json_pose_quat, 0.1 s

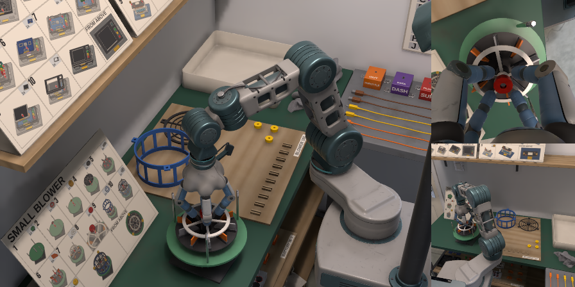R 443 180 1016, -1 0 -100, -45 90 1, 43, tips 0 -31 157, 31 0 157, 0 31 158, -31 0 157. Base. Camera -26 1258 2218, 29 -71 -64, -93 -36 -2
{"arm": {"position": [0.443, 0.180, 1.016], "rotation": [0.005, 0.229, -0.973, -0.002], "gripper": 0.043, "thumb": [0.000, -0.031, 0.157], "index": [0.031, 0.000, 0.157], "middle": [0.000, 0.031, 0.158], "ring": [-0.031, 0.000, 0.157]}, "base": [0.000, 0.000, 0.000]}

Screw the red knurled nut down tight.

{"arm": {"position": [0.443, 0.179, 1.016], "rotation": [0.005, 0.446, -0.895, -0.001], "gripper": 0.044, "thumb": [0.000, -0.032, 0.157], "middle": [0.000, 0.032, 0.158], "ring": [-0.032, 0.000, 0.157]}}
